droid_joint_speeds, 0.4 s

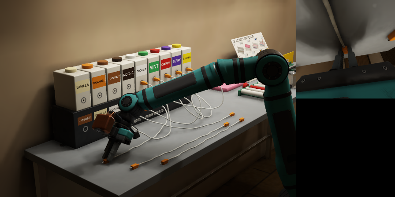R joints -23 10 102 45 53 -83, 701 407 20, 9 65 -76, -99 13 0, 14. Camera -175 1549 700, 49 -82 -30, -86 -51 -2

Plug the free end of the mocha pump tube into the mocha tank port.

[0.04, -0.08, -0.07, -0.08, 0.09, 0.14, 1.00]
